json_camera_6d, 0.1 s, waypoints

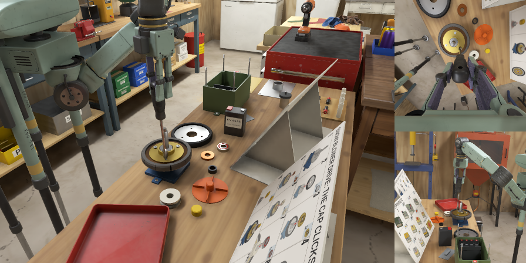R -96 -104 713, 1 86 51, 68 37 -63, 31. Base. Camera 570, -2 -85 -53
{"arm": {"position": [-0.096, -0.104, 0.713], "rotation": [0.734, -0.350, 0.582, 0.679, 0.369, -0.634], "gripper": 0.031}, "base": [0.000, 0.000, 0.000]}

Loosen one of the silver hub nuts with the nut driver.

{"arm": {"position": [-0.097, -0.110, 0.711], "rotation": [0.608, -0.408, 0.681, 0.794, 0.297, -0.531], "gripper": 0.022}, "base": [0.000, 0.000, 0.000]}
